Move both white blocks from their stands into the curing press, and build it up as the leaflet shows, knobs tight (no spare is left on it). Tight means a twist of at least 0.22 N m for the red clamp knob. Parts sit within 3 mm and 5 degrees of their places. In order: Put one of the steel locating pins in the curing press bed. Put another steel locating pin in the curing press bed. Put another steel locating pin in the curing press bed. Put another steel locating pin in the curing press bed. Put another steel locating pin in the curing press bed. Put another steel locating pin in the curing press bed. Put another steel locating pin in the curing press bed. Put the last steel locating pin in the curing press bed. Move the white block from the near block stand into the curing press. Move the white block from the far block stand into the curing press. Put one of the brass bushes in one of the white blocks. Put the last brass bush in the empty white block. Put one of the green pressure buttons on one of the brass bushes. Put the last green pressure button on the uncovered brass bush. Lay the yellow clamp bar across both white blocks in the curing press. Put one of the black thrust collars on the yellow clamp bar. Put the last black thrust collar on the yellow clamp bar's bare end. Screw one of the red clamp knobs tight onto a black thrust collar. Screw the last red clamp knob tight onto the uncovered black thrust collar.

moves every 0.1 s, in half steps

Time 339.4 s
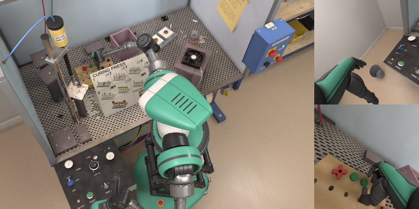C559 R412934582499600501468499595021t517522607i517572608m506543574r490540566l479539560e496845548 L450876330499600500598501518096t515512623i521394624m504394625r487393622l472396602e536880308

R499514501
R499518501
R501516501
R501510501
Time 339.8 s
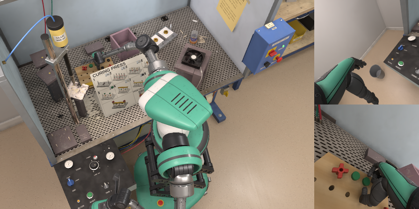C559 R412937582500600501468499595021t517522607i517572608m506543574r490540566l479539560e495846548 L450876330499600500598501518096t515512623i521394624m504394625r487393622l472396602e536880308

R500506500
hold
R500502500
Rt500503500i500497500
Rt500505500i500495500
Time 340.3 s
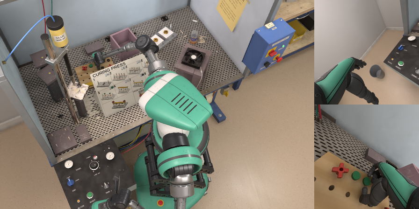C559 R412938582499600501468499595019t517523607i517570608m506543574r490540566l479539560e494847548 L450876330499600500598501518096t515512623i521394624m504394625r487393622l472396602e536880308

Ri500495500
Ri500495500
Rt500502500i500495500
Ri501495500
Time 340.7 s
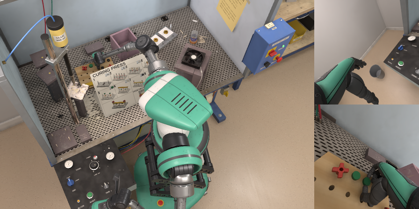C559 R412938582499600501468499595013t517527607i517565608m506543574r490540566l479539560e494847548 L450876330499600500598501518096t515512623i521394624m504394625r487393622l472396602e536880308

Rt500500499i500499500
Rt500501499i500498499m500500499l500500499
Rt501504498i501496498m500500497r500500497l500500497
Rt500506498i501494497
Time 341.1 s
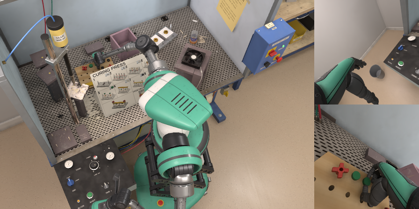C559 R412938582499600501468499595011t517528606i518564607m506543572r490540564l479539558e494847548 L450876330499600500598501518096t515512623i521394624m504394625r487393622l472396602e536880308

Rt500505498m500500497r500500497l501500497
R500498500t500506498i501492497m500500497r500500497l501501497
R500494500m500500497r500500497
R500486500m500500497r500500497l500500498
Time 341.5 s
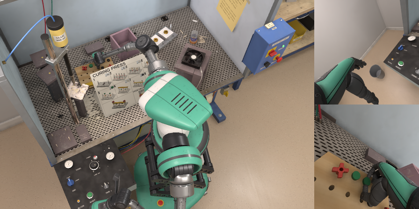C559 R412938582500600501468499595011t517528606i518564608m506544569r490540561l479540555e494847548 L450876330499600500598501518096t515512623i521394624m504394625r487393622l472396602e536880308

R500478500m500500497r500500497l500500498
R503464500
R506446503m500500497r500501498l500501498
R514426509500502500500
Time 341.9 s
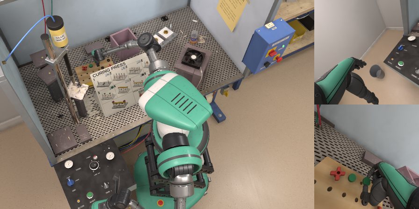C559 R413931582499600501468499595011t517528606i518564608m506544565r491540558l479540552e497844549 L450876330499600500598501518096t515512623i521394624m504394625r487393622l472396602e536880308

R524410516500504500500
R541404525500508500500m500501498r499501499l500501499
R556410532499510499500e568470509
R570422541499512499500
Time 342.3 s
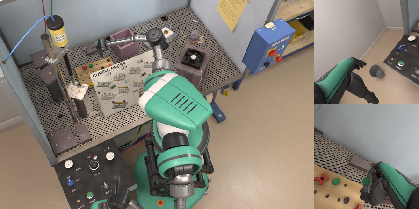C559 R420913586499600502472498596011t517528606i518564608m506544563r490541557l478541551e508837551 L450876330499600500598501518096t515512623i521394624m504394625r487393622l472396602e536880308

R580434548499514499500m500501500r500502499
R588446554500514500500
R591458554500516500500
R594468556500516500500
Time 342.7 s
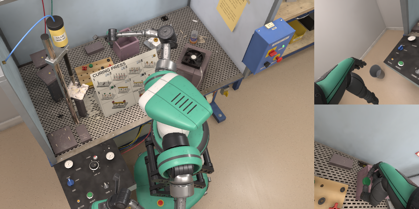C559 R439901598499600502484498599011t517528606i518564608m506545563r490543556l478542551e523831551 L450876330499600500598501518096t515512623i521394624m504394625r487393622l472396602e536880308

R595476558499516499500
R597484559499518499500e555486488
R598490558500518500500e552492488
R598496558500518500500
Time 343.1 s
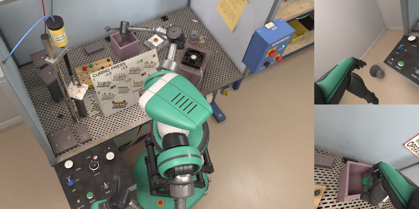C559 R459898610499600501495499600011t517528606i518564608m506545563r490543556l478542551e534828548 L450876330499600500598501518096t515512623i521394624m504394625r487393622l472396602e536880308

R600500559500516500500
R600504559500516497500
R598508558501518499500
R597514556500518500500
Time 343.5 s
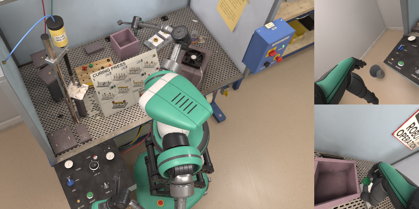C559 R479899622500600501507499600011t517528606i518564608m506545563r490543556l478542551e542826546 L450876330499600500598501518096t515512623i521394624m504394625r487393622l472396602e537880308

R598516558500518500500
R598520558500516500500
R597524556500516500500e513520499
R594528556501516499500
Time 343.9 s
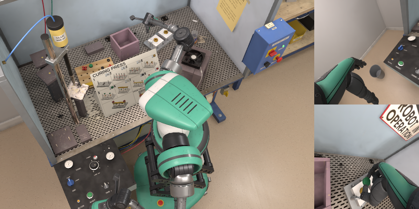C559 R499904634500600500519500598011t517528606i518564608m506545563r490543556l478542551e545828545 L450876330499600500598501518096t515512623i521394624m504394625r487393622l472396602e537880308

R593532555501516499500
R591538554501516499500
R590544552501516501500
R580548548501516501500
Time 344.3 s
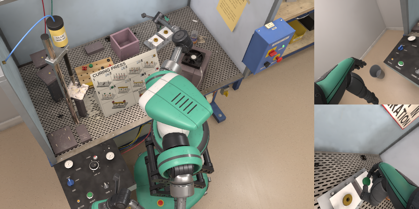C559 R517912645500600501530499595011t517528606i518564608m506545563r490543556l478542551e544834546 L450876330499600500598501518096t515512623i521394624m504394625r487393622l472396602e537880308

R569550542501512499500
R550548532501508499500
R534542520501506499500
R517534512501504499500
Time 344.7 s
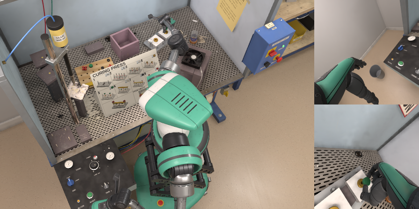C559 R527921650500600501535499594011t517528606i518564608m506545563r490543556l478542551e539844548 L450876330499600500598501518096t515512623i521394624m504394625r487393622l472396602e537880308

R507526504
R503514503
R501506501
hold
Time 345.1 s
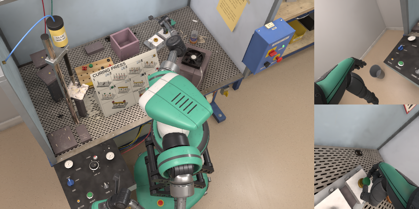C559 R527924651500600501536499593011t517528606i518564608m506545563r490543556l478542551e536847549 L450876330499600500598501518096t515512623i521394624m504394625r487393622l472396602e537880308

hold
hold
R496500499
R494502500
R496504499
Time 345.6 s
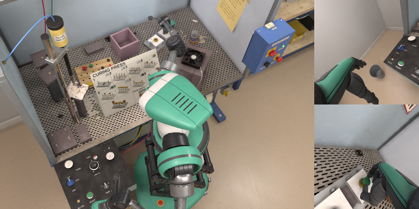C559 R527924651501600501535498593011t517528606i518564608m506545563r490543556l478542551e536847549 L450876330499600500598501518096t515512623i521394624m504394625r487393622l472396602e537880308

R499504499
R503504500
R504506501
R503506500
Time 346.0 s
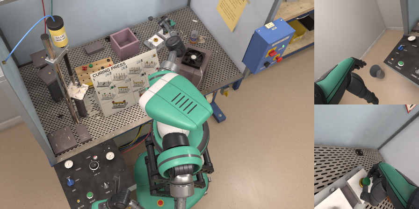C559 R527926651501600501536499593011t517528606i518564608m506545563r490543556l478542551e536848549 L450876330499600500598501518096t515512623i521394624m504394625r487393622l472396602e537880308

R500506500
hold
hold
hold
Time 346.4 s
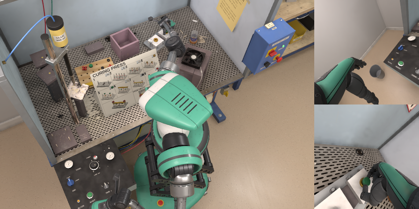C559 R527926651501600501536499593011t517528606i518564608m506545563r490543556l478542551e535849549 L450876330499600500598501518096t515512623i521394624m504394625r487393622l472396602e537880308

R501504501
R501508501t500504498i501494498
R500508500t500501499i500498499
Rt500499500i500501500
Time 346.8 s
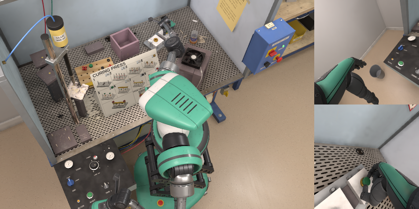C559 R527928651501600501536499593012t517528606i517565608m506545563r490543556l478542551e535850549 L450876330499600500598501518096t515512623i521394624m504394625r487393622l472396602e537880308

Rt500498500i500501500
Rt500497500i500502500
Rt500497500
Rt499495500i499506500m500499502r500499501l500499501
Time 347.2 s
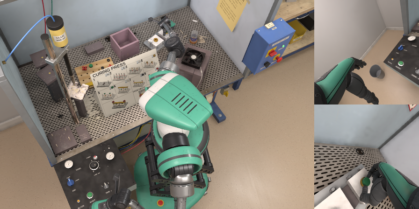C559 R527928651501600501536498593017t517525606i517567608m506545563r490543556l478542551e535850549 L450876330499600500598501518096t515512623i521394624m504394625r487393622l472396602e537880308

Rm500499505r500499502
Rm500500506r500498506l501498505
Rm500500506r500499504l501499504
R500498500m500500505l501498504
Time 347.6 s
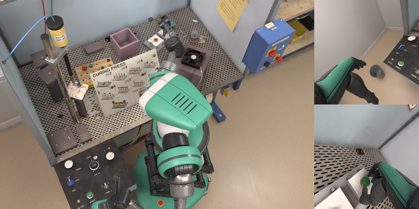C559 R527928651501600501536498593022t516521606i517572608m506545569r490541561l479540555e535850549 L450876330499600500598501518096t515512623i521394624m504394625r487393622l472396602e537880308

R500490500m500499505r500498503l500499503
R500478500r500498503
R496462496r500499503
R487448490500496500500l500500501
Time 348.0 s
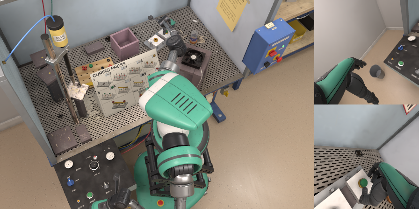C559 R527922651501600501536498593022t516521606i517572608m506544574r490539564l478538558e537847549 L450876330499600500598501518096t515512623i521394624m504394625r487393622l472396602e537880308

R465436478500488500500r500501501l501500501
R442430467500482500500r500501501
R421436457500476500500r500501501l500501501
R412446449499470501500
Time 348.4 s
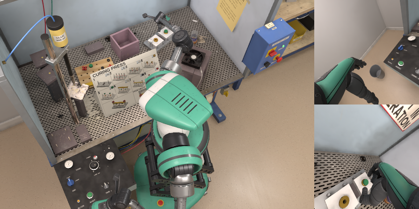C559 R514909643501600502522498597022t516521606i517572608m506544574r490540565l479539559e544834546 L450876330499600500598501518096t515512623i521394624m504394625r487393622l472396602e537880308

R405458445499468501500
R402468442499468501500
R399476442499468501500
R399480442499468501500
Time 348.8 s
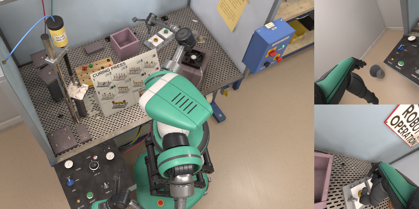C559 R495903632500600502500498600022t516521606i517572608m506544574r490540566l478539560e547828544 L450876330499600500598501518096t515512623i521394624m504394625r487393622l472396602e537880308

R398484441499466501500
R398488441499466501500
R398492441499468501500
R398496441499468501500e481508510
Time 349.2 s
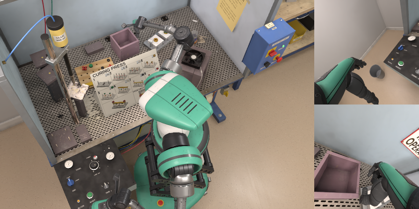C559 R477900621499600502480498598022t516521606i517572608m506544574r490540566l478539560e545826545 L450876330499600500598501518096t515512623i521394624m504394625r487393622l472396602e537880308

R400500441500468500500e477512511
R399504442500466500500
R400508441500466500500
R398510441499468501500
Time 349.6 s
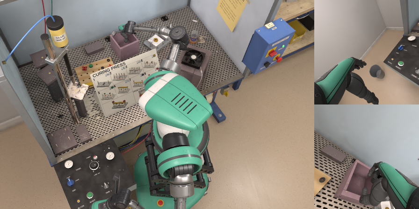C559 R454901608499600502455498590022t516521606i517572608m506544574r490540566l478539560e539828547 L450876330499600500598501518096t515512623i521394624m504394625r487393622l472396602e536880308

R399514439499468501500
R399516442499468501500
R402522442500468500500
R403528444500468500500
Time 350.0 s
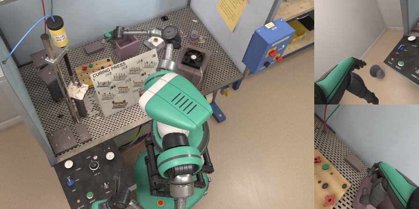C559 R433905596499600501437499577022t516521606i517572608m506544574r490540566l478539560e529830550 L450876330499600500598501518096t515512623i521394624m504394625r487393622l472396602e536880308

R403534444500468500500
R406540446499470501500
R409550446499470501500
R416560451501472501500
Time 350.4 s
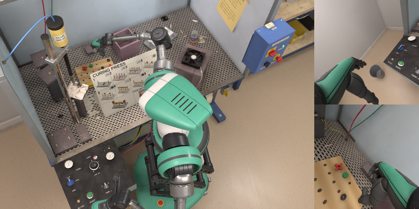C559 R414914584499600500421499562022t516521606i517572608m506544574r490540566l478539560e514836551 L450876330499600500598501518096t515512623i521394624m504394625r487393622l472396602e536880308

R428570458501476501500
R442576467501482501500
R464568477500488500500
R480556488
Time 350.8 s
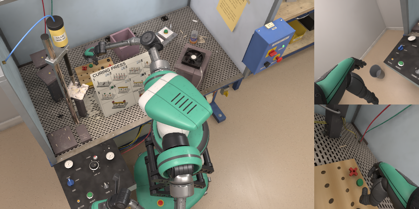C559 R404928578499600500415499552022t516521606i517572608m506544574r490540566l478539560e501842550 L450876330499600500598501518096t515512623i521394624m504394625r487393622l472396602e536880308

R494542497501498501500
R497532500
R500518500
R500508500
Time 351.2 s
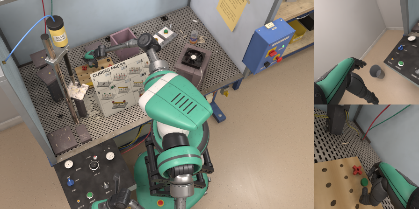C559 R403934578498600501414498552022t516521606i517572608m506544574r490540566l478539560e497844549 L450876330499600500598501518096t515512623i521394624m504394625r487393622l472396602e536880308

R500502500500500500500
hold
hold
hold
R500506503
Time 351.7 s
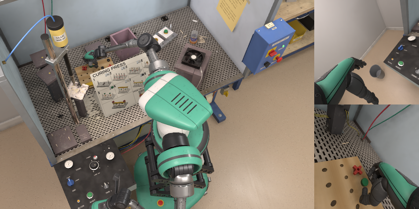C559 R403934578498600500414498552022t516521606i517572608m506544574r490540566l478539560e497844549 L450876330499600500598501518096t515512623i521394624m504394625r487393622l472396602e536880308

R500512503
R499516501
R499514501
R500510500
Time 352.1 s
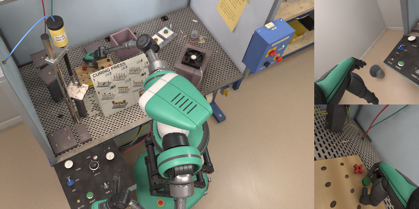C559 R403937578498600500414498552022t516521606i517572608m506544574r490540566l478539560e496846548 L450876330499600500598501518096t515512623i521394624m504394625r487393622l472396602e536880308

R500506500
R500504500
R500502500
hold
Rt500503500i500497500
Rt501505500i501495500
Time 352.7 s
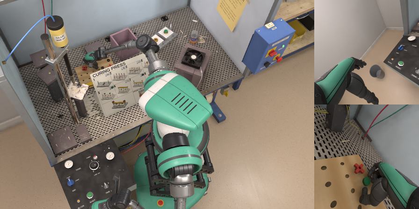C559 R403938578498600501414498552021t516522606i517572608m506544574r490540566l478539560e495846548 L450876330499600500598501518096t515512623i521394624m504394625r487393622l472396602e536880308

hold
Ri501495500
Rt500502500i500495500
Ri500495500
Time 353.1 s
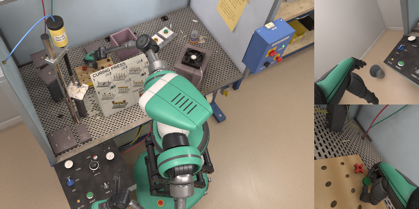C559 R403938578498600500414498552013t517526606i518565608m506544574r490540566l478539560e495846548 L450876330499600500598501518096t515512623i521394624m504394625r487393622l472396602e536880308

Rt501503500i500501500
Rt500500499i500499499
Rt500503498i501496498m500500498r500500498l501500498
Rt500505498i501492497m500500497r500500497
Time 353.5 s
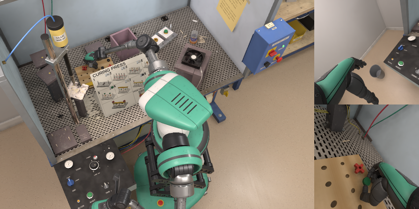C559 R403938578498600500414498552012t517527606i518565607m506544574r490540565l479539559e495846548 L450876330499600500598501518096t515512623i521394624m504394625r487393622l472396602e536880308

Ri501493498m500500497l501500497
R500496500t500506499i501492498m500500497r500500497
R500494500m500500497r500500497l500500498
R500488500m500500497r500500497l500500498
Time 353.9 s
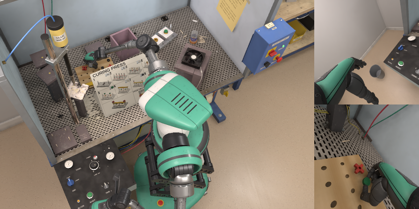C559 R403938578498600500414498552011t517528606i518564608m506544570r490540562l479539556e495846548 L450876330499600500598501518096t515512623i521394624m504394625r487393622l472396602e536880308

R500480500t501506497m500500497r500500497l500500498
R503464500
R508448503m500500497r500501497l500501498
R521426510
